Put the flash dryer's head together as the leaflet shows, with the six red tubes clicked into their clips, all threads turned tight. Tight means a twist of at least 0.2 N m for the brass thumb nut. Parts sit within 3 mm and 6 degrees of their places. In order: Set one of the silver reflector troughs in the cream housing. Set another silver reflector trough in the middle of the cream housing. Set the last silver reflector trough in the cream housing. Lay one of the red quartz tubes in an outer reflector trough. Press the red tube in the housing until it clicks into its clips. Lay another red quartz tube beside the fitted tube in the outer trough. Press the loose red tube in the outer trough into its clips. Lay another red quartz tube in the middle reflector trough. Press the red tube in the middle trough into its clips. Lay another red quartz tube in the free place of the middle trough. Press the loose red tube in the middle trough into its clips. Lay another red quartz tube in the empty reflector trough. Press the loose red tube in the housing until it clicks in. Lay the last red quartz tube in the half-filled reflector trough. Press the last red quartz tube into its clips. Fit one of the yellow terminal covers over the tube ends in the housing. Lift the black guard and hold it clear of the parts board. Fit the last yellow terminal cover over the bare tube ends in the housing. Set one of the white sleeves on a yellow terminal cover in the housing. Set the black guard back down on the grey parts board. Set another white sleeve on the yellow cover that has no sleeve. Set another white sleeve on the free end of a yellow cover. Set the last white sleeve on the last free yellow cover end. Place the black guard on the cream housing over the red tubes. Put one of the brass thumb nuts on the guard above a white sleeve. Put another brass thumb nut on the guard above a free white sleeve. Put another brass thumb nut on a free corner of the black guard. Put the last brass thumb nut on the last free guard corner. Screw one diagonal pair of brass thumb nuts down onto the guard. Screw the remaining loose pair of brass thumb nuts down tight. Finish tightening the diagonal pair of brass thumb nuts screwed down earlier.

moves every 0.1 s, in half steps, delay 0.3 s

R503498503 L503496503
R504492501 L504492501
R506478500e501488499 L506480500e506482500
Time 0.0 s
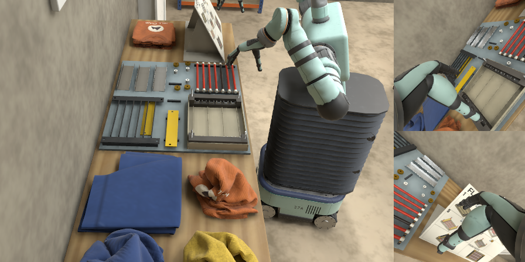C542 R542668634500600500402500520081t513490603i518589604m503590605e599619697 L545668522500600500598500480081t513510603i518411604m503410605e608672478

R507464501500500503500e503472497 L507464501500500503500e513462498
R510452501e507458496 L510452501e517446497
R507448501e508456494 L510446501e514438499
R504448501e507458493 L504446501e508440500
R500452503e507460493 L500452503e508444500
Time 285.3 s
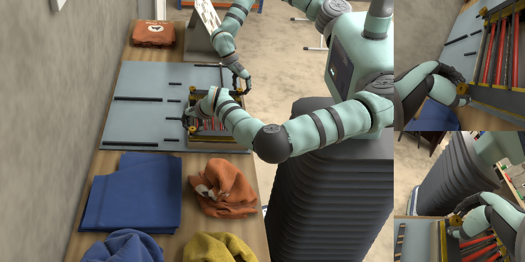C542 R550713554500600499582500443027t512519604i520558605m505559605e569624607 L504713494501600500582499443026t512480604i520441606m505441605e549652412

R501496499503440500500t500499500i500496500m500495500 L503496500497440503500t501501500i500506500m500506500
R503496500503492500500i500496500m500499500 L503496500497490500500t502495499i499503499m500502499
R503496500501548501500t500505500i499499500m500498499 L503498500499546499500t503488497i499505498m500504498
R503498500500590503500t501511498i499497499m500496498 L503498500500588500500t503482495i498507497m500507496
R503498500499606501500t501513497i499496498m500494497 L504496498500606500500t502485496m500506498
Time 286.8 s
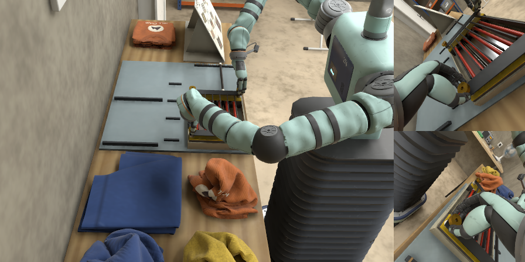C542 R549713554500600501497501400018t510523604i520554605m505554605e583621617 L503713494500600499498499400018t513476604i520445606m505446605e549656416

R504496498499416499500t501498500i500502500 L503496497499414501500t500502500i500496500m500496500
R503496497499408499500i500502500m500501499e447518472 L503496497500406500500t500502500i500497500e503482467
R501496499500406500500i500501500 L503498497501406499500t500501500e498450476
R501496499500406500500t501500500m500502500 L504498498503408500500e495468487
R503498500500406500500 L504498498501408501500e499512501
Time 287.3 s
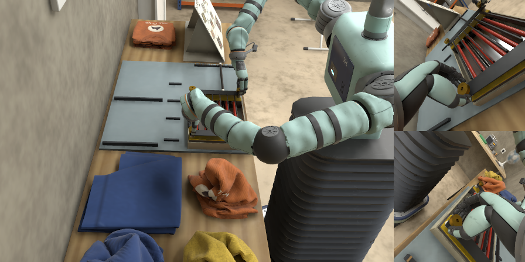C542 R550713554500600500521500402024t511520604i520557605m506557605e583623617 L503713494500600499522499403026t513480604i520441606m505441605e549656415

R500496500501400501500 L500494500501400501500
R500498500503394500500t501502500i500499500m500498500 L500494500501392501500t500498500i500504500m500502500
R501498499503390500500t501505500i500496500m500495500e436482422 L501494499500390500500t500495500i500506500m500505500
R501496499501394501500t501500500 L501496499499394501500i500507500m500505500
R501496501501432501500i500496500m500495500 L501496499497430503500t500495500i500507500m500505500
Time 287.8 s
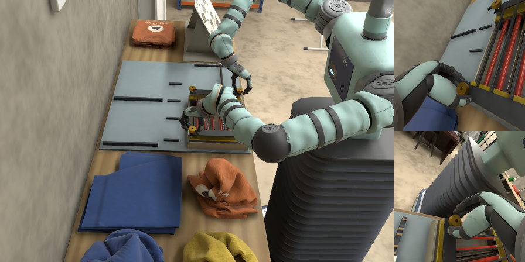C542 R549713554500600499590500457026t512520604i520558605m506559605e567624605 L504713494501600501590499457027t512480604i520440606m505440605e549653413

R501496501503480500500i500501500m500495500 L501496499499480501500t501499500i499502500m500501500
R503498500501536501500t500505499i499498499m500498499 L503498500499536499500t501493498i499504498m500503498
R503498500501584501500t501512498i499495499m499496498 L503498497499582499500t502487496i498507497m500506497e509492443
R501498501501606501500t502517496i499492498m499494497 L503496497500604500500t501483495i498509497m500508497
R503498503501610501500 L504496498500610500500
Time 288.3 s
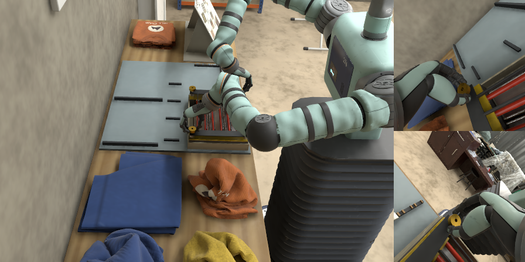C542 R550713554500600500600500505021t513520604i520555605m506553606e558622594 L504713494500600501600500505020t513478605i520446606m505445606e547656423

R504498501500606500500t504516496i499492498m500492497 L503496497500608500500i499510497
R506498500500602500500e561500554 L503496497501602501500
R506498500499600501500m500493497 L500496497501598501500m499508497
R506496500499600501500 L500496497503598500500
R506496500500598500500t503509498i499496499m500496499 L500496497503596500500t500492498i499505499m500505499
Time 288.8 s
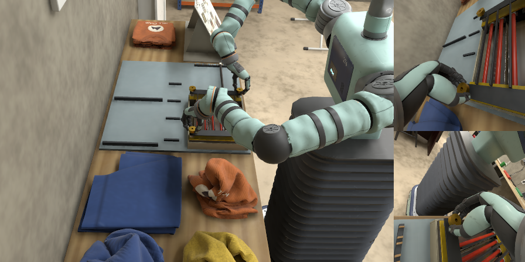C542 R549713554500600500568500426017t511523604i520553605m505552605e570625608 L504713494501600499567499426017t513475604i520446606m506445605e549652412

R506498500500592500500t500501500i500499500m500499500 L501496499503590500500t499499500i500501500m501500500
R506498500500584500500t501499500i500501500m500501500e515462498 L503496500503584500500t499501500i500499500m501499500e493516575
R506498500499534501500t501498500i500501500 L503496500503534500500t499501500i500499500m500498500
R504498498499470501500t502498500i500502500m500501500 L503496500500466500500t500502500i500498500m500498500
R504498498499430499500t501497500i500503500m500502500 L501498499497428500500i500497500m500497500
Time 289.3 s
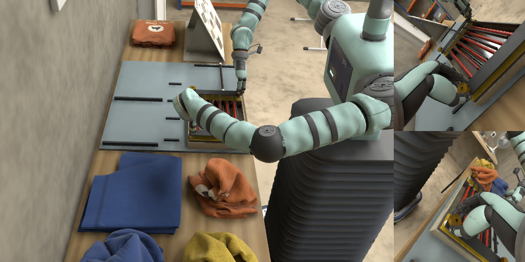C542 R549713554500600501486501401019t509522604i520554605m506554605e585622618 L504713494500600500486500401019t513477605i521445606m506444606e548658418

R504496498499414499500m500502499 L500496497500414500500t500502500i500497500
R503496497500408500500t500499500 L503496497500408500500i499497500
R501496499500406500500 L504496498500406500500
R500496500500406500500t501500500i500501500m500502500 L504498498503408500500e501498496
R500496500501404499500t502500500i500502500 L503496500503406500500
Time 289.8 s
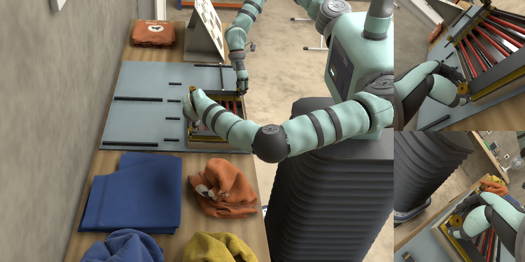C542 R550713554500600500528500404026t510519604i520557605m505557605e582624617 L503713494500600499529499404025t513479605i521442606m506441606e549654414

R501496499503398500500 L500494500501396501500
R503498500501392501500t502505500i500494500m500496501e434484425 L499496499500390503500t500494500i500507500m500505500
R501498501501390501500i500494500 L500496497499388501500m500506500
R500496500503408500500t501500500i500494500m500495500 L501496499499406501500t500494500i500508500m500506500
R503496500503450500500m500494500 L503496500499448501500t500497499i500504499m499502499
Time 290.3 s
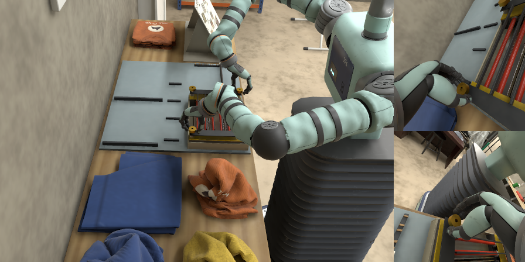C542 R549713554500600499594500465027t512519604i520559606m505559605e565625604 L504713494501600501593499465027t513480605i520441606m506441606e548652414

Rt500502499i499497499m500499499 Lt501491497i499506498m499504498
R500496500501498501500t500509498i499494498m500497498 Lt502485495i498508497m499507497
R500498500t501515497i498492498m500494497 Lt503482494i498510496m500509496
Rt501516496i498491497m500492497 Lt503483495
Ri498490497
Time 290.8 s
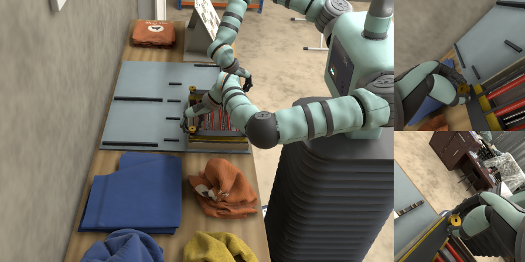C542 R549713554501600500598499517021t513521604i520554606m505554605e556621591 L504713494500600501598500518019t512476604i521446606m505444606e546654426

R503496500500518500500 L503496497500518500500t502484495i498509497
R503496500500560500500 L503496497500560500500
R503498500500594503500 L501496499500594500500
R504498498500608503500 L503496497500608500500
R504496498500608500500 L504496498500608500500e507478452
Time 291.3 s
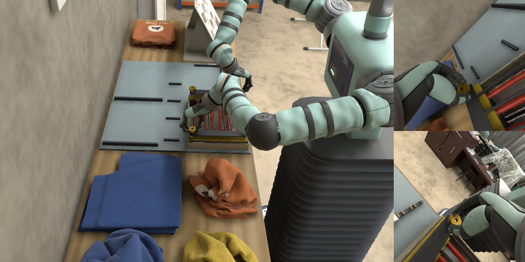C542 R549713554501600500600499506018t512523604i520554606m506553605e557622592 L504713494500600501600500506017t513476604i520446605m506445605e547654425

R503496500499604499500t504515496m499493497 L504498498501604501500
R503496500499600501500e563498550 L503496497503598500500e502490489
R504496498499596501500 L500496497503596500500
R504498498499596501500t505514496i499492497 L500496497501596501500t500486496i499509498m499507498
R504496498500590500500t502506499i499496499m500497499 L501496499501588501500t500493498i499504499m500503499
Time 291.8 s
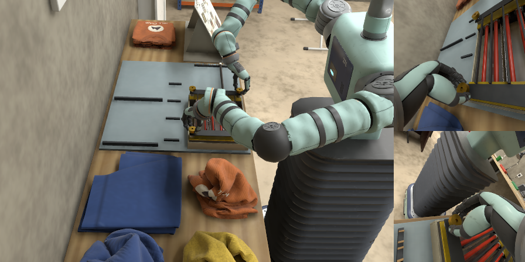C542 R549713554500600501562500421018t511523604i520553606m506553605e571626610 L504714494500600499561499421017t514475604i520446605m506445605e549651411

R503496500500582500500t500499500i500501500m501500500 L503496500503580500500t499500500i499500500m500499500
R503498500500574500500m500501500 L503496500501574499500t499501500i500499500
R504498498499528501500t500498500i500501500m500501500 L503496500501528499500t499502500i500499500m500498500
R504496498499468501500t500497500i500502500m500501500 L503496500500468500500t499502500i500498500m500498500
R504496498500430500500t501497500i500503500m500503500 L503498497499430501500t499502500i500497500m500497500e504478446
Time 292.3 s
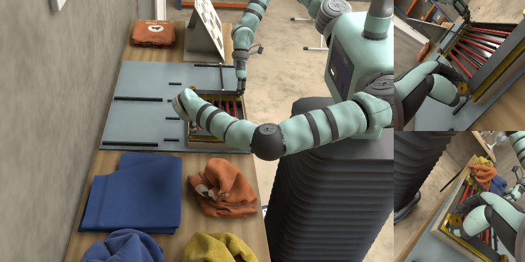C542 R549713554500600501484501401020t510522604i520555606m506555605e585622618 L503713494500600500484500401020t514477605i520444606m505444605e548657419

R503496497499416499500t500498500i499503499m500502499 L503498497499414501500m500499500
R503496497499408499500i500502500 L503496497500408500500
R501496499500406500500t501500500i500502500m500501500 L504496498501408499500
R501496499501406501500 L506498500501410499500t499501500e501496496
R500498500501406501500t502501500 L503496500501406501500i500500499m500499500
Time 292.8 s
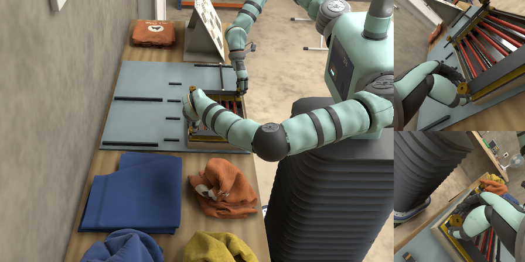C542 R550713554500600500526500404027t511519604i520558605m505558605e582625617 L503714494500600499528499404026t514479605i520441606m506441605e549653414

R500498500501400499500 L499494499501398501500
R501498499503392500500t501504500i500495500m500496500 L499494499501390501500t500495500i500506500m500501500
R501496499501390501500t501505500i500494500m500495500 L499496499499388501500t500494500i500504500m500501500
R500496500501404501500t500499500i500494500m500495500 L501496499499402501500i500505500
R501496501503444500500t500498500i500494500m500495500 L503496500499444501500t500498500i500501500m500501500
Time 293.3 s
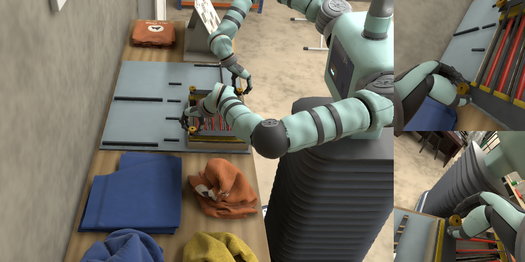C542 R549713554500600500596500473026t513520604i520559606m506558605e563626602 L504713494501600501596499472025t513479605i520442605m506441605e548652417

R503498500501496501500t500502499i500498499m500499499 L501496499499496501500t501492498i499504499m500504499
R501498499501552501500t500509498i499496498m500496498 L503496497499552501500t502486496i498507498m500506498
R501498499501592501500t501515497i499494498m499494497 L503498497499592501500t502484494i498509497m500507497
R501498499500606500500t501512498e553516566 L501498499500608500500t501484495i499510497m499507498
R504496498499608501500t502512497i499494498 L503498497500610500500i499510497e508478450
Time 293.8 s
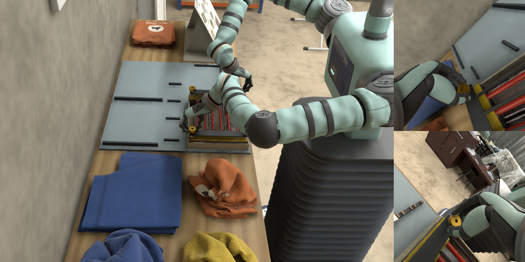C542 R550713554500600500600500508021t513520604i521553606m506554605e557624594 L504713494500600501600500508019t513476605i520445606m506443605e546653425

R504496498500602500500t502514496i498493497m500493497 L503496497500602500500
R503498500500596500500t502515495m500493497 L500496497500596500500m500507498
R504496498499594501500t502515496 L498496496503594500500
R504496498499594501500m500492497 L498496496503594500500
R503496497500590500500t501507498i499496499m500496498 L499496499503590500500t499492498i499505499m500503499
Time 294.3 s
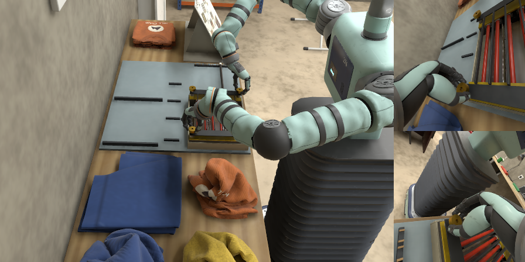C542 R549713554500600501564500423018t512523604i520552605m505554605e572627610 L504714494501600499564499423017t514474604i520446605m505444605e548649412

R501498499500584500500t501500500i501500500m500499500 L500496500503584500500t499500500i500501500m499500500
R501498499500578503500t501499500i500501500m500501500e514458499 L503496500503580500500t499501500i500499500m500499500
R504496498499536501500t501498500i500501500m500501500 L503496500503538500500t499501500i500499500m500498500
R504496498500474500500t501498500i499502500m500502500 L503496500500476500500t499502500i500498500m500497500
R504498498500436500500t500498500 L501498499499436501500t499502500i500497500m500497500
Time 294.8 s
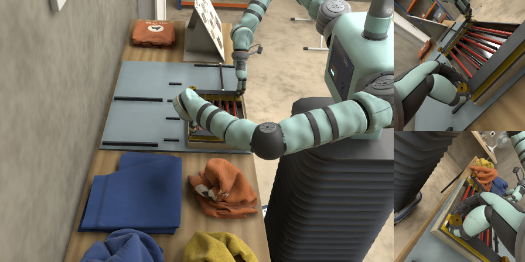C542 R549714554500600501485501401020t511522604i521554605m505556605e586624619 L504713494500600500486500401019t515476605i521445606m504444605e548656418

R503496497499420499500t500499500 L500498497500420500500m500499500
R501496499500412500500i500502500m500501500 L503498497500412500500m500501500
R501496499500410500500i500502500 L504496498500410500500t500501500i500499500m500501500
R501496499500410500500i500502500 L506496500503412500500t499501500e496476493
R501496499500410500500 L503496500503412500500m501499501e499516501
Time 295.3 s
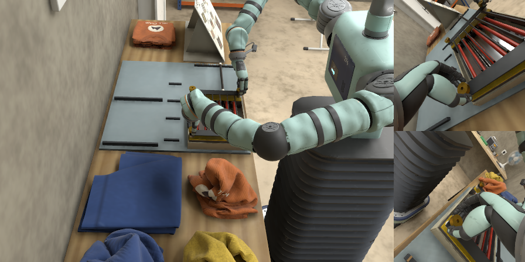C542 R550714554500600500523500403024t512520604i520556605m505558605e583625618 L503714494500600499523499403025t514479605i521442606m504441605e549653415

R501498499501404501500i500501500 L499496499501404501500
R499496499501396501500t501499501i500499501m501498500 L499494499501394501500t499497500i499503500m501500500
R499496499503392500500i500496500m501495500e435484426 L500494500500390500500t500494500i499506500
R501498499503392500500i500495500 L501494499499392501500t500494500i500506500
R501498501501426501500i500494500m500495500 L501496499497426503500t500499500i500506500
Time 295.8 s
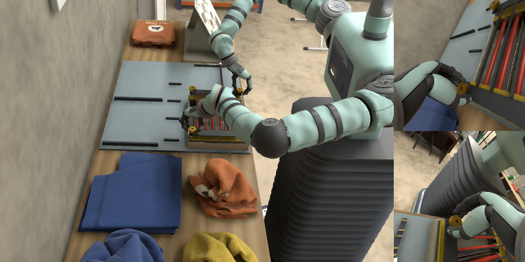C542 R550713554500600499590500455027t512519604i520558605m505559605e568627607 L504714494501600500589499455026t513480605i521441606m505441606e548650413

R501496501501474501500i500495500m500494500 Lt501494498i499503499m500503499
R503498500501532501500t500504499i500499499m500498499 L501496499500530500500t502487496i498506497m500506498
R501498499501580501500t500509498i499498499m500497498 L503498497500580500500t503481494i498508497m500508498e508494442
R501498499501604501500t501515496i499495498m499495497 L503498497500604500500t502483494
R501498499500610500500t502517495i499493497m499492496e559512566 L503498497500610500500i499509498
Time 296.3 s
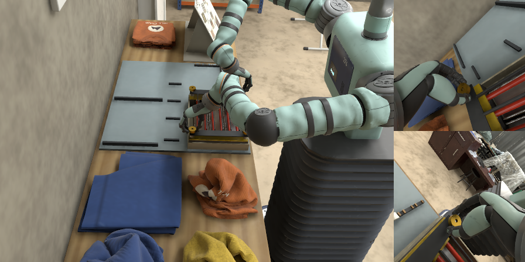C542 R550713554500600500599500513022t513519605i520553606m506553606e557624594 L504713494500600501599500513020t512476605i520445606m506443605e546652427

R501496499499604501500t502515496 L503496497500606500500t500484495i499509497
R504496498499596501500t502515496i499493498m500491497 L500496497500600500500t500485495i499510497
R504496498499594501500 L499496499503594500500
R503496500500592500500 L499496499503590500500e505546510
R501496499500590500500t501512497i499495498m499493497 L499496499503590500500t500488497i499507498m499505498
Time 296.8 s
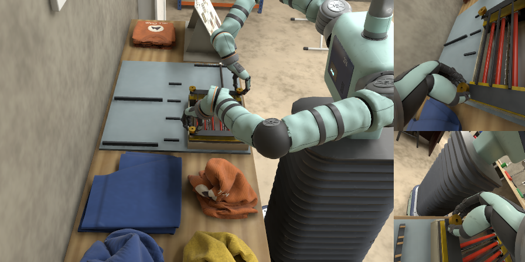C542 R550714554500600500562500422018t513522604i520552604m505553605e574627612 L504714494501600499562499422017t513474604i520445605m506444605e548647412

R501496499499584501500t501504499i500498499m500497499 L501496499503588500500t500496499i499502499m500501499
R503498500500578503500t500499500i500501500m500500499e527468509 L503496500503580500500t499500500i500499500m500499500
R504498498501562501500t500498500i500501500m500501500 L501496501503562500500t500501500i500499500m500498500
R504496498500508500500t500497500i500501500m500501500 L503496500501508501500t499501500i500498500m500498500
R503498500500454500500t501497500i500502500m500501500 L501498499500454500500t499501499i500497500m500497500
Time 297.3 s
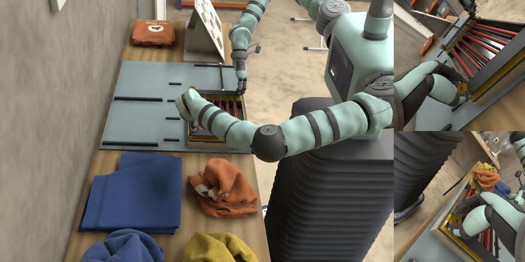C542 R549714554500600501492501400019t512522604i520553605m506555606e586625619 L504714494500600500493500400019t514476604i520445605m505444605e549656417

R501496499500428500500m500502500 L500498497499428499500t499501499
R503496497499414499500t500499500m500501499 L500498497499416501500t499502499m501500500
R503496497499408499500 L503496500499408501500t500502500i500499500m500501500
R501496499500406500500i500502500m500502500 L506496500501408499500
R500496500501406501500i500503500 L504496498503408500500t500501501e500502494
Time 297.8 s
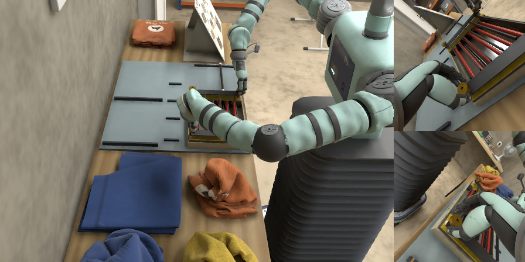C542 R550714554500600501513501401025t513519604i521556605m506558606e585624619 L503714494500600499514499401025t514478604i520442605m505440605e549656416

R501498499500404500500 L501496499501404501500m500500501
R501498499500398500500e431492436 L499496499501396501500
R500496500501392501500t500505500i499496500m500494499 L499494499501392501500t499496500i500506500
R500496500503390503500m500494499 L501496499499388501500t499494500
R500496500503412500500i500496500m500495500 L503496500499410501500i500506500m500499500
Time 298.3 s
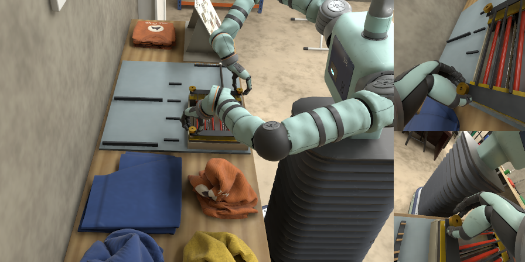C542 R550714554500600499586499448028t512519604i521559605m506560605e569628609 L504714494501600500585499448027t513480605i520441605m506441605e549651412

R503498500503454500500t500499500i500496500m500496500 L503496500499454501500t500499500i499501500m500501500
R503498500501508501500t500501500i501500500m499500500 L503496497497508500500t502494498i499504499m500504499
R503498500501562501500t500507499i499498500m499498499 L503496497497562500500t503489497i498506498m499507498
R503498500501596501500t501514497i499496499m500496498 L503498497500596500500t502484495i498509497m499508497e512490434
R504498498501608501500t502517495i499493498m500493497 L503498497500608500500
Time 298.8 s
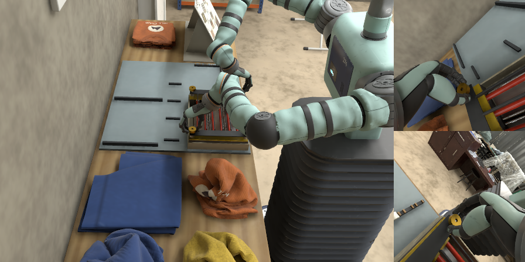C542 R549713554501600500599499515021t513520605i520554605m506554605e557624594 L504713494500600501599500515021t512477605i520445606m506441606e546655426

R504498498500608500500 L503498497500610500500t500484495i499510497
R504496498499602501500t502516495i499493498m499491497 L501496496501604499500t499485495m500506498
R504496498499598501500 L501496496503598500500
R504496498499598501500e561490540 L498496496501596501500e501502501
R504496498500596500500t502514496i499494498m500493497 L497496497501594501500t500488496i499508497e500540527
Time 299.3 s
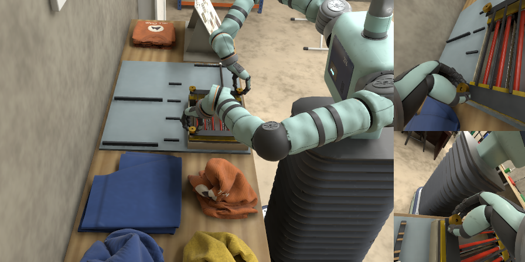C542 R549714554500600501574500432018t512523604i520553605m505554605e569628608 L504714494501600499574498432017t514475604i520446605m505444605e549651413

R503496497500588500500t501506499i500498499m500497499 L499496499503588500500t500495499i499503499m500503499
R503498497499576501500t501499500i500501500m501500500 L501496499504578498500t499500500i500499500m500499500
R501498499500570503500t501499500m500501500 L501496499503572500500t499501500i500499500m500498500
R503496497499552501500t501498500i500502500m500501500e501470493 L503496500503552500500t499501500i500498500m500498500
Rt500497500i500502500m499501500 L501496501503524500500t499502500i500498500m500497500
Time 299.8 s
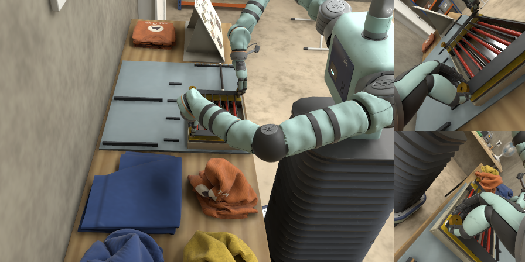C542 R549714554500600501497501400019t511523604i520553605m505555605e585625619 L504714494500600499498499400018t514476604i520445605m505444605e549656416

R503496497500506500500t500497500i500503500m500502499 Lm500498500
Rt500498500i500502500 Lt499501499m500501500
Rt501500500 Li500499500m500501500
Ri500502500m500501500
L503496497
